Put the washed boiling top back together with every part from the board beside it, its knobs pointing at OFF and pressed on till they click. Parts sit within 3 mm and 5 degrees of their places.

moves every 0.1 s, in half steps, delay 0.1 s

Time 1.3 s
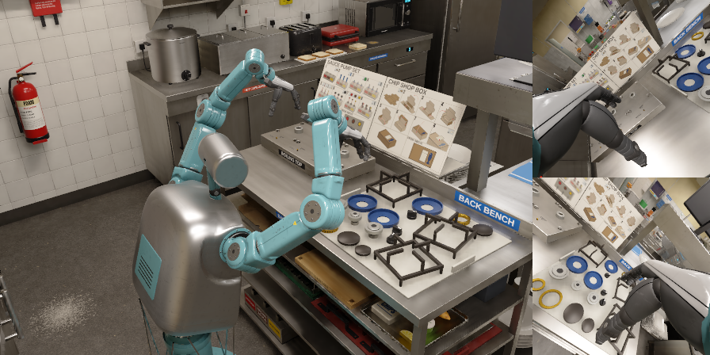C528 R554671592500600500585500552096t515488623i521606624m504606625e529680535 L510665690500600500414500448096t515512623i521394624m504394625e441668695

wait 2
R500502500 L500502500
Re501498494 Le497496506
Re501494492 Le495492507
R500500500e499492490 L500500500e493490509
Re500492488 Le493490511
Re500490488 Le490488513
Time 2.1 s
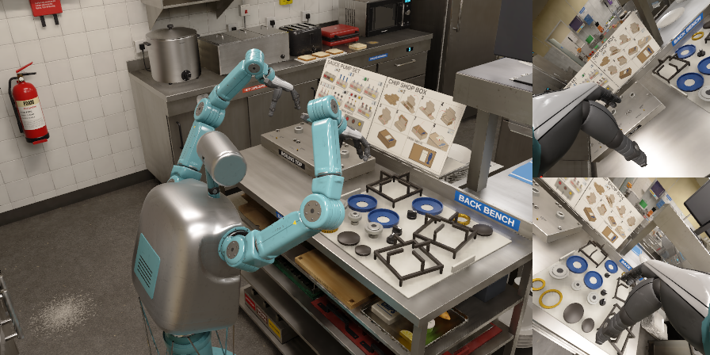C528 R554671592500600500585500552096t515488623i521606624m504606625e529679534 L510665690500600500414500448096t515512623i521394624m504394625e440666696

Re500490486 Le490486513
R500502500e498488484 Le488484513
Re498486482 L502502500e488482515
Re496484481 Le486480514
Re496482481 Le486480514
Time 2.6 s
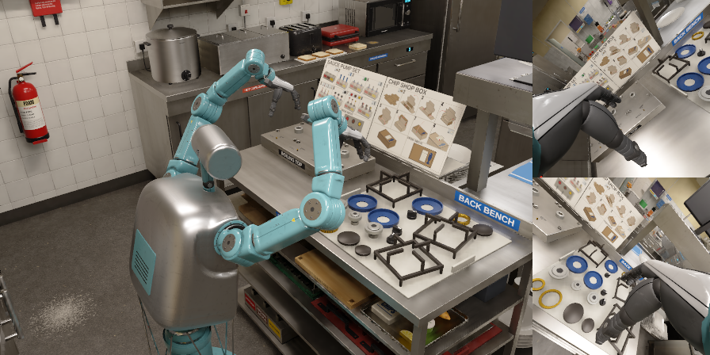C528 R555672592500600500586500552096t515488623i521606624m504606625e529676530 L510665690500600500415500448096t515512623i521394624m504394625e437663699

Re495480479 Le486478514
Re495478479 Le484476512
Re495478479 Le484476512
Re494478481 Le484476512
Re492476481 Le487474510
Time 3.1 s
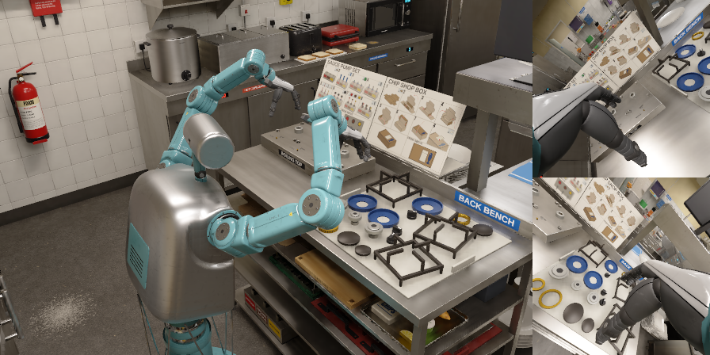C528 R555672592500600500585500552096t515488623i521606624m504606625e527669523 L510665690500600500415500448096t515512623i521394624m504394625e433655703

Re492476481 Le487474510
Re492474481 Le487474508
Re492474483 Le487474508
Re492474483 Le487474508
Re492474483 Le487472506
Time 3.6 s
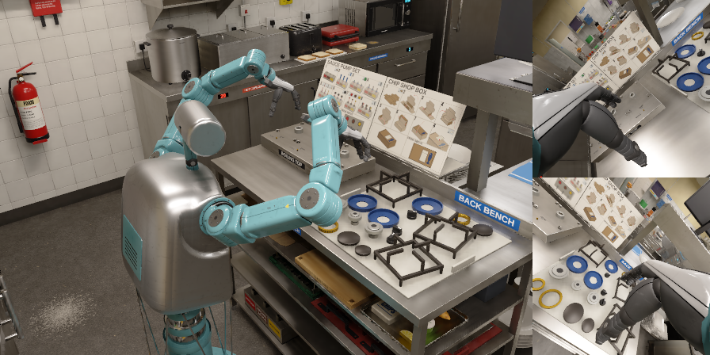C528 R555672592500600500585500552096t515488623i521606624m504606625e525664519 L511665690500600500415500448096t515512623i521394624m504394625e430649705

Re492474485 Le487472506
Re492472485 Le487472506
R500500500e490472485 Le489472505
Re492472487 Le489474505
Re492474487 L498500500e491474505
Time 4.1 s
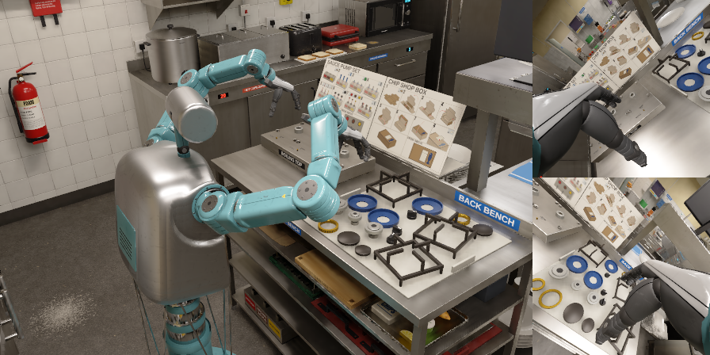C528 R555672592500600500585500552096t515488623i521606624m504606625e523656515 L511665690500600500415500448096t515512623i521394624m504394625e427642706

Re492472487 Le491474505
Re493472489 L500498500e492474503
Re493476491 Le494476501
Re495480491 Le494480501
R500498500e497482494 Le496482501
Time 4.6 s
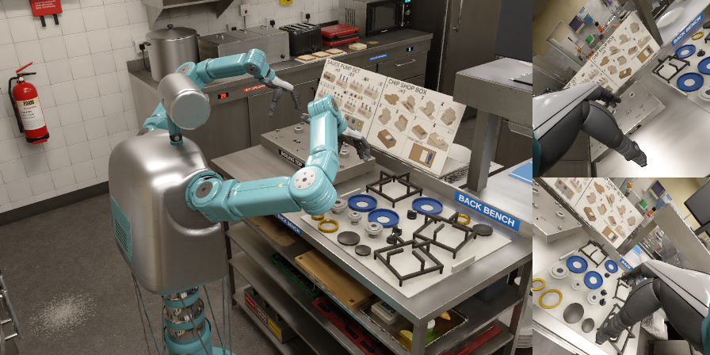C528 R554672592500600500585500552096t515488623i521606624m504606625e521649512 L510665690500600500414500448096t515512623i521394624m504394625e425635707

Re497484494 Le496484501
Re497486496 L498498500e496488501
Re497490496 Le498490502
R500498500
Re498492498 Le498492500
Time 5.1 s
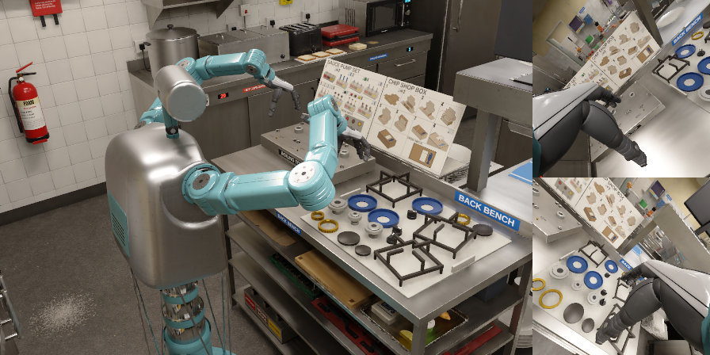C528 R554672592500600500585500552096t515488623i521606624m504606625e520645511 L510665690500600500414500448096t515512623i521394624m504394625e424631708

L500498500
hold
hold
hold
hold
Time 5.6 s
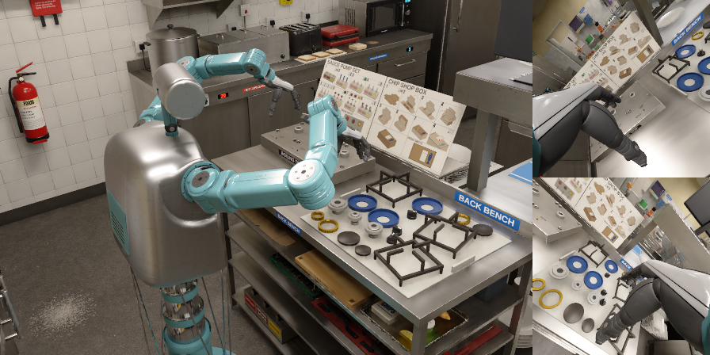C528 R554672592500600500585500552096t515488623i521606624m504606625e520645510 L510665690500600500415500448096t515512623i521394624m504394625e424631708

hold
B501501496
B504502487
B507503476
B510504465
B513505454
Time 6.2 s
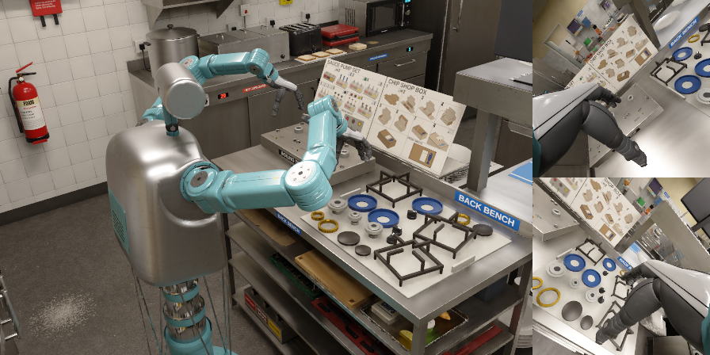C528 R556671587500600500588500547096t515488623i521606624m504606625e516645506 L517665687500600500412500453096t515512623i521394624m504394625e433630709

B516506445
B518508437
B520508431
B522508427
B522509425
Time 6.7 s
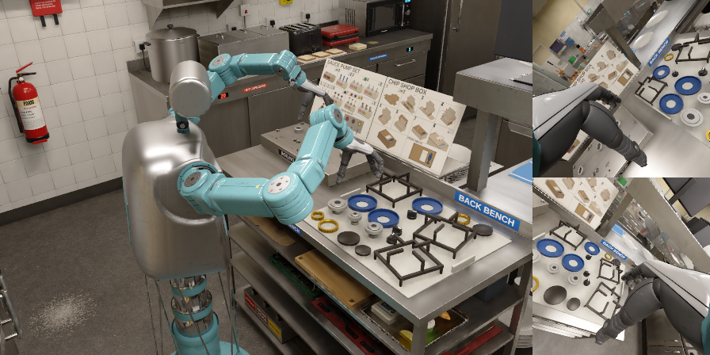C528 R558671565500600500596500528096t515488623i521606624m504606625e504645494 L540665671500600500404500472096t515512623i521394624m504394625e461630710

B522509424
B522508425
B521508427
B520508432
B518507438
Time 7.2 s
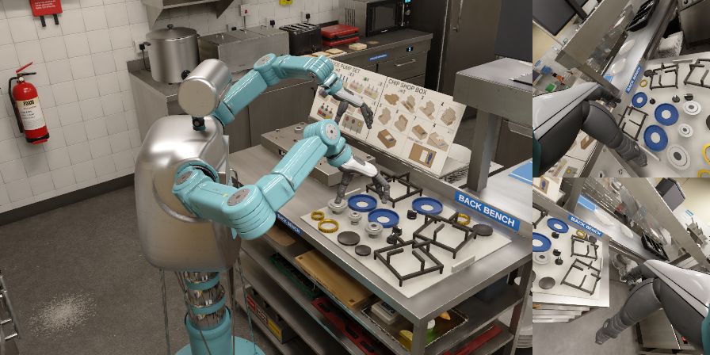C528 R554671534500600500600500500096t515488623i521606624m504606625e482645482 L567665640500600500400500500096t515512623i521394624m504394625e502630700

B516506446
B513505455
B510504465
B507503476
B503502487
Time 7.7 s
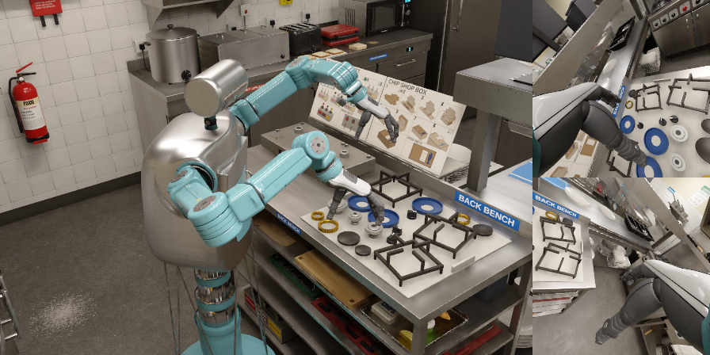C528 R546671514500600500598500480096t515488623i521606624m504606625e465645477 L580665616500600500402500520096t515512623i521394624m504394625e528630688

hold
hold
hold
hold
hold
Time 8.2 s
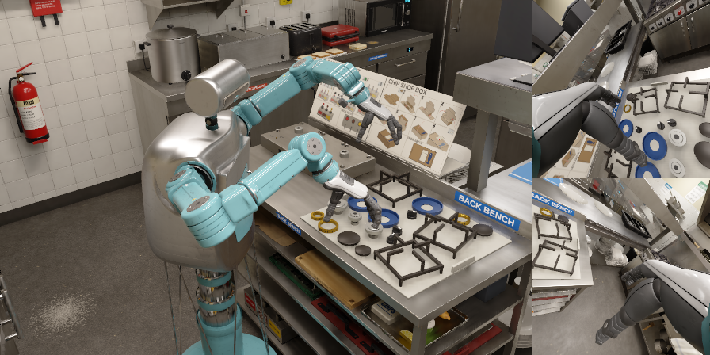C528 R545671512500600500598500478096t515488623i521606624m504606625e463645477 L581665613500600500402500522096t515512623i521394624m504394625e530630686

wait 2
L500500498500502500500
L503502490500506498500e507510495
L506506483502510496500e515524490
L509510475503516494500e522534483
L514512470501520494500e525542481
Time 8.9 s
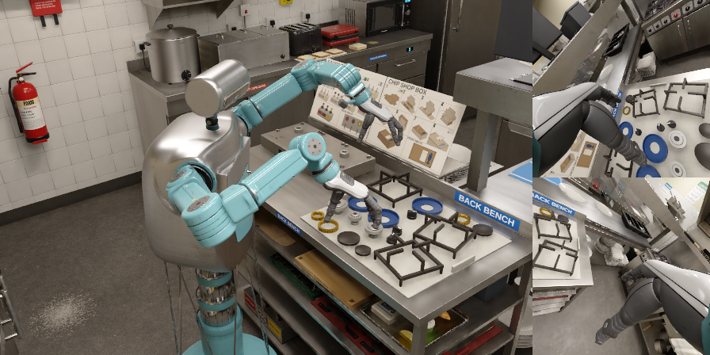C528 R545671512500600500598500478096t515488623i521606624m504606625e463644477 L582665611502600501404501527096t515512623i521394624m504394625e533635684

L517514466501524494500e527554479
L522518469501524492500e529566476
Re498498500 L528522473499522492500e527580475
L533530482497520494500e523588479
L539538495497516496500e519596476
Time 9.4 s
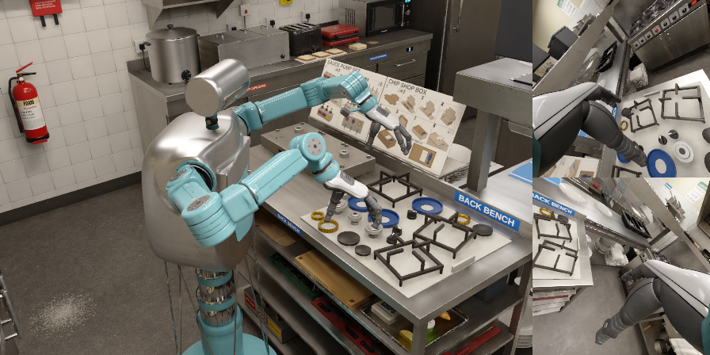C528 R545671512500600500598500478096t515488623i521606624m504606625e463644477 L587669603508600500411507545096t515512623i521394624m504394625e539648679

L543546508497510496500e511602481
L546560520498506500500e505600480
L544566532500502502500e496596483
L541576544499498504500e489594489
L534582551501494506500e485586492
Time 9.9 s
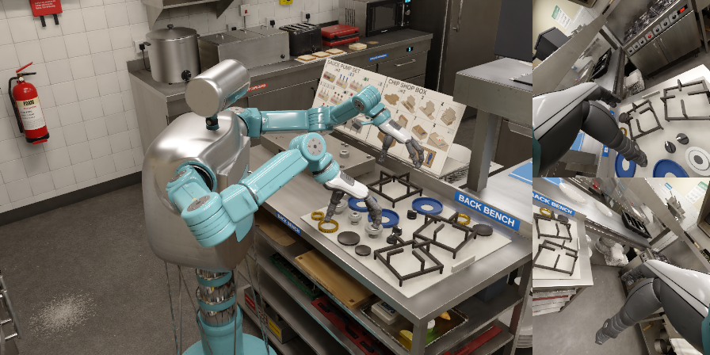C528 R545671512500600500598500478096t515488623i521606624m504606625e463644477 L599685607508600497415509552096t515512623i521394624m504394625e540679673

L528582552503494508500e481574493
L520574549503494508500e481562493
L513562542503494508500e482548496
L506546531503496506500e488534498
L502526516e494518499
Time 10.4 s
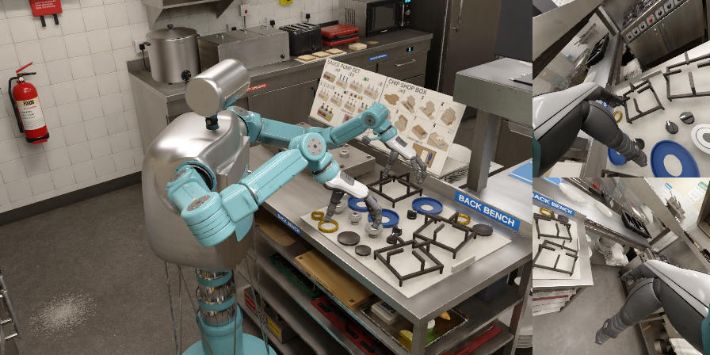C528 R545671512500600500598500478096t515488623i521606624m504606625e463644477 L604703619501600499412502548096t515512623i521394624m504394625e537692672

L501510506
hold
hold
L500502500m500501500
L500514500t500494501i500506501m500506500
L500530500t500489501i500511501m500512500
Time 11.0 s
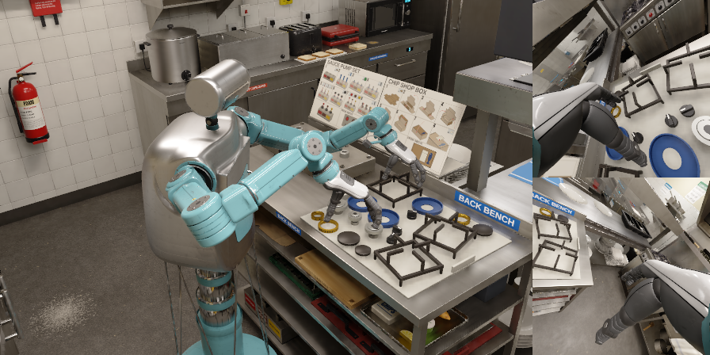C528 R545671512500600500598500478096t515488623i521606624m504606625e463644477 L605706621500600500412500547096t515512623i521394624m504394625e536695672

L500548500t500489501i500512501m500512500
L500566500t500487500i500512500m500512500
L498582500t500488500i500511500m500512500
L498588500t500488500i500511500m500512500
L500582500500498500500t500488500i500511500m500512500
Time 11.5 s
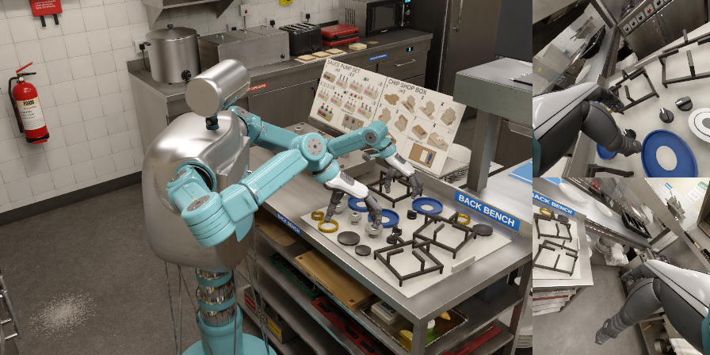C528 R545671512500600500598500478096t515488623i521606624m504606625e463644477 L604720621500600500412500547067t515494624i521413626m504412625e532702674

L500572500t500489500i500511500m500512500
L500554500t500490500i500512500m500512500
L500536500t500491500i500513500m500512500
L500518500t500490500i500506500m500505500
Lt500491500i500506500m500505500
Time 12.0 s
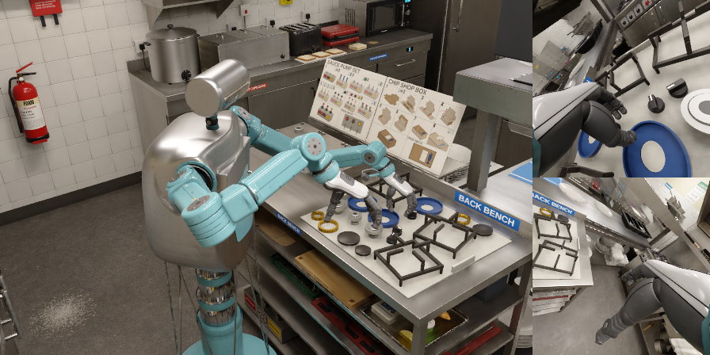C528 R545671512500600500598500478096t515488623i521606624m504606625e463644477 L604737621500600500412500547029t515477625i521433626m504433625e527709674

Lt500496499i500506499m500503499
Lt501485495i500514496m500509498
Lt500499500i500502500m500501500
L500506500t501492498i500504499m500502499
L500518500t499506502i500494502m500498501
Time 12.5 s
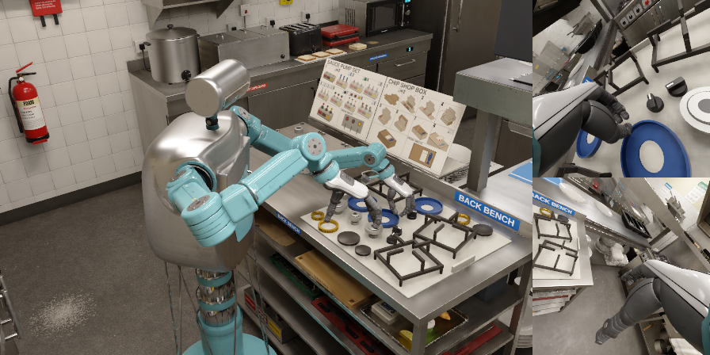C528 R545671512500600500598500478096t515488623i521606624m504606625e463644477 L604738621500600500412500547008t516464622i521443624m504439624e527709674

L498526500i500495501m500498501
L500526502t499505502m500498501
L500524502t500497501i500504500m500504500
L500518500t500495500
L500512498t500494500i500505500m500505500
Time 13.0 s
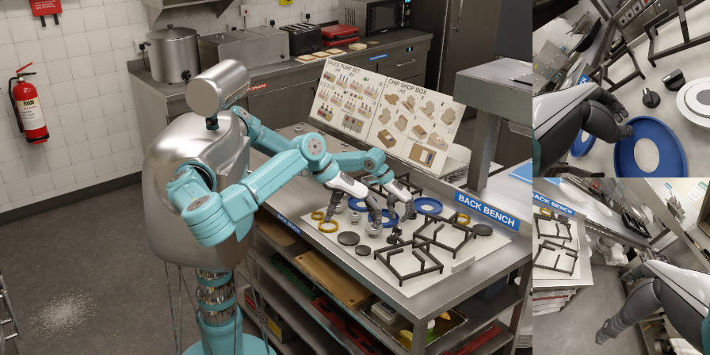C528 R545671512500600500598500478096t515488623i521606624m504606625e463644477 L604743622500600500412500547016t515469625i521438626m504438625e526711674

Lt500495500i500505500m500505500
Lt500495500i500505500m500505500
Lt500495500i500506500m500505500
Lt500495500i500501500m500505500
Lt502484494i499511495m500504498
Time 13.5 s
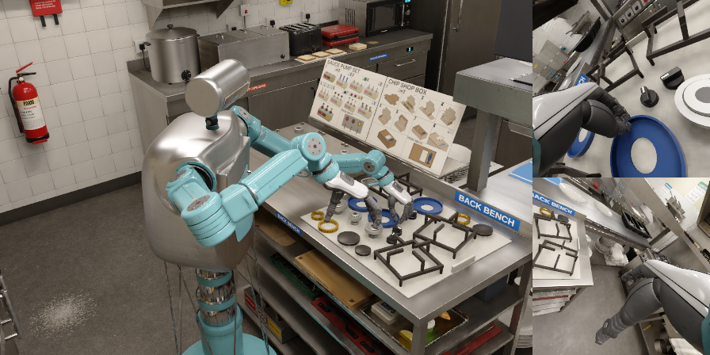C528 R545671512500600500598500478096t515488623i521606624m504606625e463644477 L604745621500600500412500547000t515461625i521446626m504446626e526711674

Lt504468483i498522488m501509494
Lt507458472i497530482m501513491
hold
Lm500514492
Lt506460474i497530482
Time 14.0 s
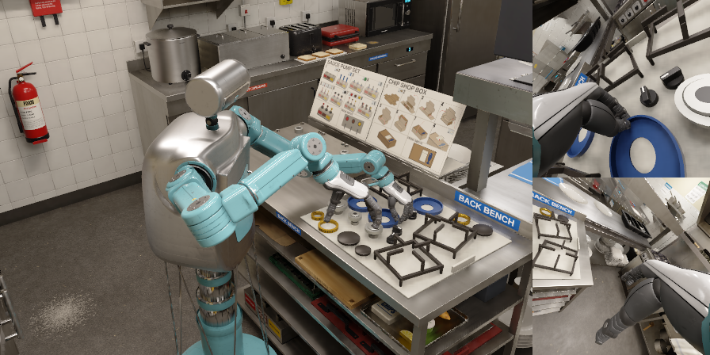C528 R545671512500600500598500478096t515488623i521606624m504606625e463644477 L604745621500600500412500547000t515458624i521447625m505447624e525711674

L500496502
L500482502
L500462502
L498438512
L495424526
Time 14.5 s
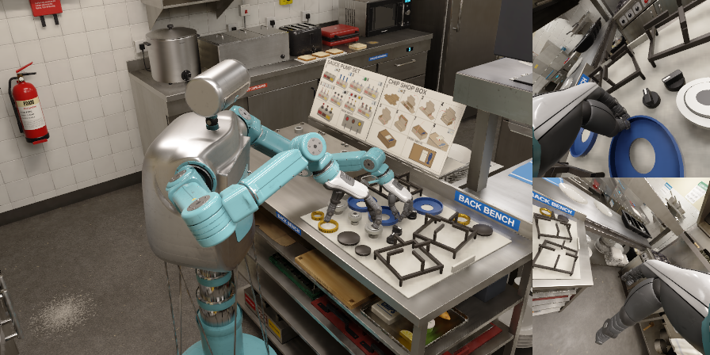C528 R545671512500600500598500478096t515488623i521606624m504606625e463644477 L604741622500600500412500547000t515458623i521447625m503447624e526710674

L490418547
L485422567
L483432583
L482444592
L479458600
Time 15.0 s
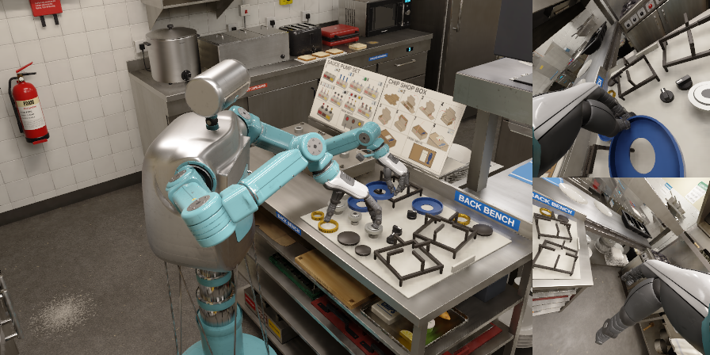C528 R545671512500600500598500478096t515488623i521606624m504606625e463644477 L601720638501600500412501547000t515458623i521447625m503447624e526704688

L478468604
L478476606502502502500
L478480606
L478486606
L478490606
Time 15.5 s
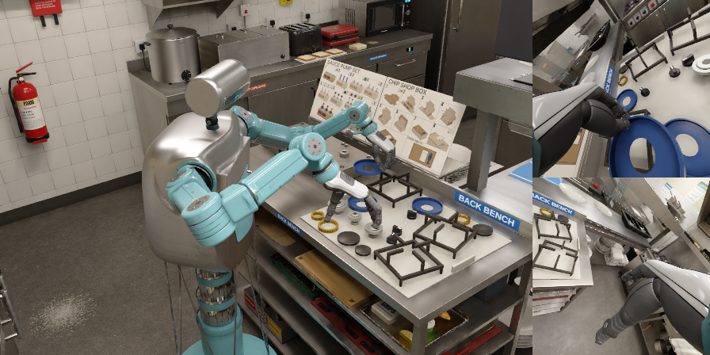C528 R545671512500600500598500478096t515488623i521606624m504606625e463644477 L596713663500600500412500547000t515458623i521447625m503447624e520702703

L478494608
L478498608
L478504608
L478506608
L478512608
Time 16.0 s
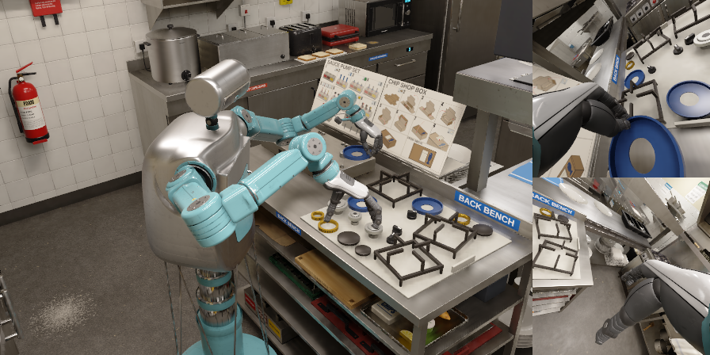C528 R545671512500600500598500478096t515488623i521606624m504606625e463644477 L590712691500600500412500547000t515458623i521447625m503447624e508698717

L478516604
L480522594
L482526580
L487528557
L494526533
